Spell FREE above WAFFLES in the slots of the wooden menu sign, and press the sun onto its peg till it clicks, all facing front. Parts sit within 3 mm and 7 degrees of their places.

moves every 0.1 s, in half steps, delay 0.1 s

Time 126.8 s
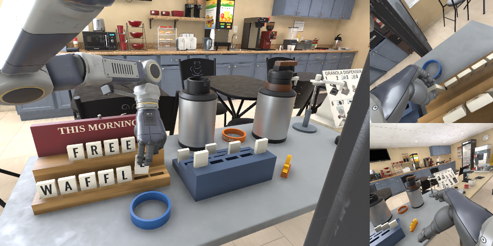C523 R616529340448558562559472576096t515488623i521606624m504606625r487607622l472604602e561539268 L470580378487598512468484593007t515466624i524444626m506442625r490457556l478459551e428514339

L501498498500498500500
L503502499497490503500
L503506497493484508500
L503506497495488507500
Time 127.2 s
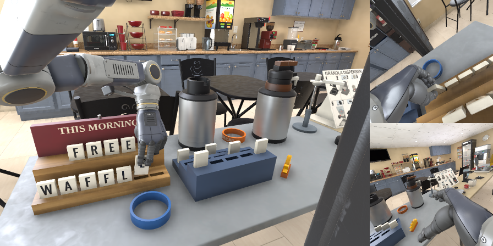C523 R616529340448558562559472576096t515488623i521606624m504606625r487607622l472604602e561539268 L470580378485598509464485592007t516466624i524444626m506442625r490457556l478459551e428515340

L503506499
L501506498
L501506496
L501506498
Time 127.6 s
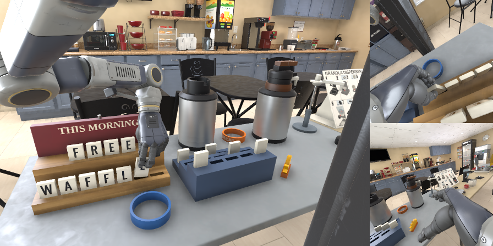C523 R616529340448558562559472576096t515488623i521606624m504606625r487607622l472604602e561539268 L471582378482598507461486591007t516466624i524444626m506442625r490457556l478459551e429516341

L503504499
L504502500
L506502500501500498500
L501504498502500494500
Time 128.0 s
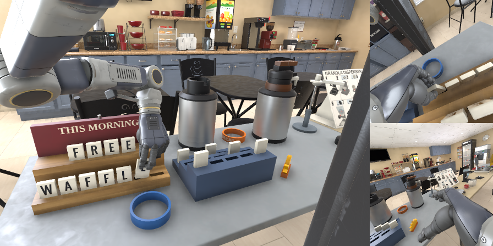C523 R616529340448558562559472576096t515488623i521606624m504606625r487607622l472604602e561539268 L471583378482598507461486591007t516466624i524444626m506442625r490457556l478459551e430516341

L495504496504500491500
L491506496506500485500
L489508496505502481500
L487510495503502482500
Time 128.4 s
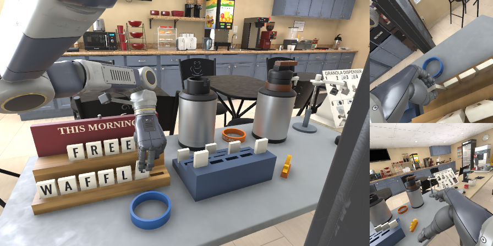C523 R616529340448558562559472576096t515488623i521606624m504606625r487607622l472604602e561539268 L470585378491599511460487591007t516466624i524444625m506442625r490457556l478459551e429517337

L491510496501500485500
L496508500498500493500
L497506501497500497500
L500504500496500499500
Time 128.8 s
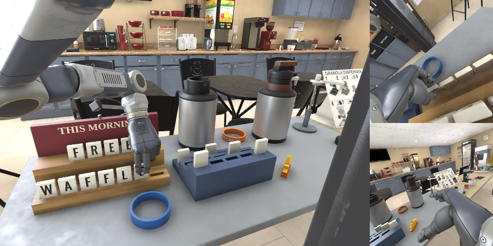C523 R616529340448558562559472576096t515488623i521606624m504606625r487607622l472604602e561539268 L469587378500599510459491591007t516466624i524444625m506442625r490457556l478459551e428518333

hold
hold
hold
Li498509497m500504499
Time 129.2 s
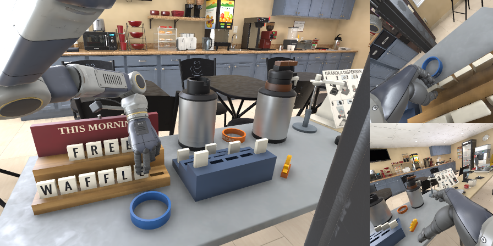C523 R616529340448558562559472576096t515488623i521606624m504606625r487607622l472604602e561539268 L469587378501600509459492591007t516466624i524444625m506443625r490457556l478459551e428518334

hold
hold
L503502499
hold
hold
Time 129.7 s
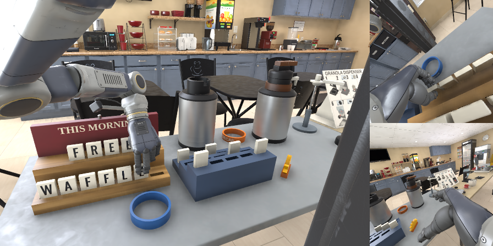C523 R616529340448558562559472576096t515488623i521606624m504606625r487607622l472604602e561539268 L469587378501600509459492591007t516466624i524445626m506443625r490457556l478459551e428518334

L501502498t501492498i498506498m500502499
L501504498502500501500t500497499i499502499m500501499
L501504496513500505500t500501500i500499500m500499500
L505498493524500509500t500502500i500498500m500498500
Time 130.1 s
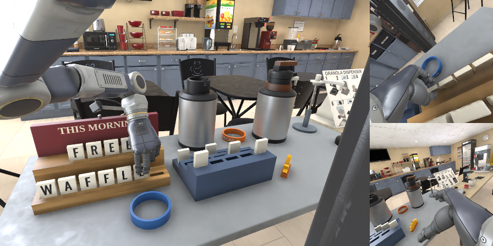C523 R616529340448558562559472576096t515488623i521606624m504606625r487607622l472604602e561539268 L469588378500599511459490591008t516467624i524444626m507443625r490457556l478459551e428518334

L502482494519500507500t500503500i500496500m500496500
L501466496507498503500t500504500i500496500m500495500
L501448498502488501500t500509500i500488500m500490501r500500503l500500503e485484494
L504436500500476500500t500505500r500501504l500501503
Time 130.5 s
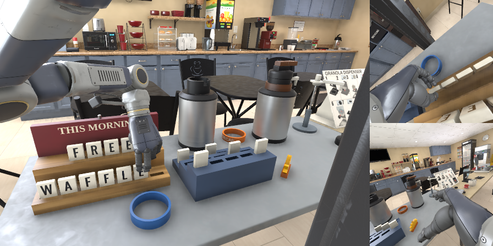C523 R616529340448558562559472576096t515488623i521606624m504606625r487607622l472604602e561539268 L469583378495598521458479588017t516471625i524440626m507438625r490457556l478459551e426518329

L509442504500458500500m500494500r500502507l501502506
L512454509502444501500r500501504l500501504
L518466513502440501500r500500504l500500503
L524476516502440501500r500500502l500500502
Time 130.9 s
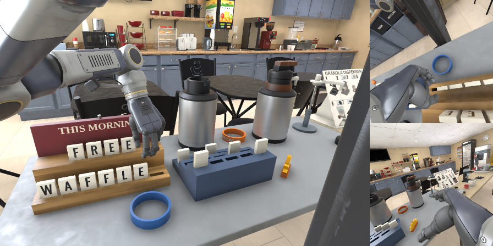C523 R616529340448558562559472576096t515488623i521606624m504606625r487607622l472604602e561539268 L471571380488597519431478569029t515475624i524430626m507431625r490459562l478460557e424518326

L525484518501438503500r500500502
L524490520501438503500r500500502e514518490
L524496520501440503500r500500502l500500501e514518490
L525498518501440503500r500501501e519520490
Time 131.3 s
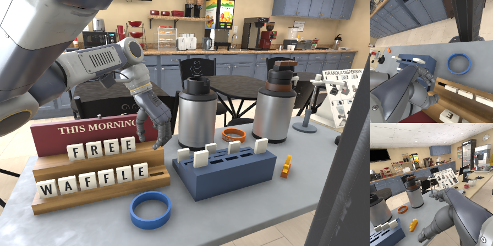C523 R616529340448558562559472576096t515488623i521606624m504606625r487607622l472604602e561539268 L476568384479597512408477530030t515475624i524430626m507431625r490459565l478460558e428522324

L525500518501438503500r500501501e521522489
L523502517502438501500
L523504519502438501500l501501501
L521504519501438503500
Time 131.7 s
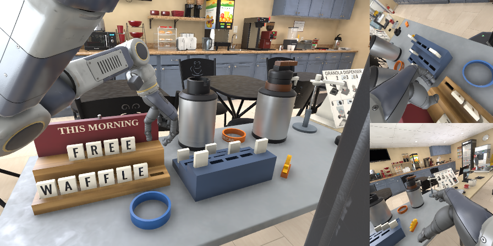C523 R616529340448558562559472576096t515488623i521606624m504606625r487607622l472604602e561538268 L481568388475597501404475485030t515475624i524430626m507431625r490460566l478460559e432527321

L521506517499440502500
L521506517499440502500
L521506519499438502500
L521506519499438502500
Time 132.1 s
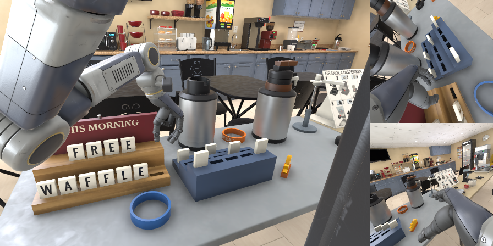C523 R616529340448558562559472576096t515488623i521606624m504606625r487607622l472604602e561538268 L485570392476596488422474444030t515475624i524430626m507431625r490460566l479461560e439532320

L521508519499440502500e528516511
L521508519499440502500e527512514
L521508519499438502500e530512516
L521510519499438502500e531510518
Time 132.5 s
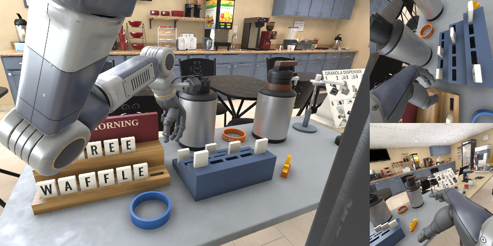C523 R616529340448558562559472576096t515488623i521606624m504606625r487607622l472604602e561539268 L490572396483596477456472415030t515475624i524430626m507431625r490460566l479461560e446536323

L521510519499438502500e527508523
L521512519498438499500e525504529
L522514521498440499500
L522518521500440500500
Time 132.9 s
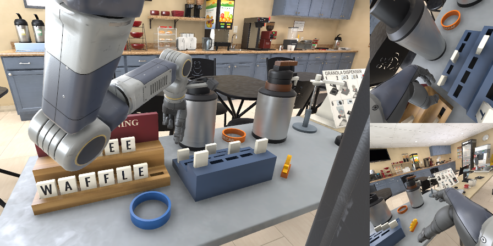C523 R616529340448558562559472576096t515488623i521606624m504606625r487607622l472604602e561539268 L495575401495595470499470405030t515475624i524430626m507431625r490460566l479461560e452537328

L519526518500444500500
L515530512500454500500
L509518505500474500500
hold
